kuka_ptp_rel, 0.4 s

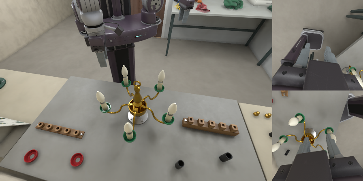R joints -5 -3 30 111 -1 42 108, 363 -161 340, 1 -1 -100, -98 22 -1, 46. L joints 87 -19 37 124 0 38 0, 73 412 330, 0 -1 -100, 100 -5 0, 42. Torso joints 828. Base. Camera 846 -160 670, -62 18 -76, 31 95 -3

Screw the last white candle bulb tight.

R: PTP_REL {A1 19.89, A2 -3.28, A3 -10.10, A4 16.66, A5 0.75, A6 -3.39, A7 -1.98}
L: PTP_REL {A1 0.04, A2 -0.10, A3 0.53, A4 -0.16, A5 0.01, A6 -0.28, A7 -0.04}
SET_torso({t1 1.7})
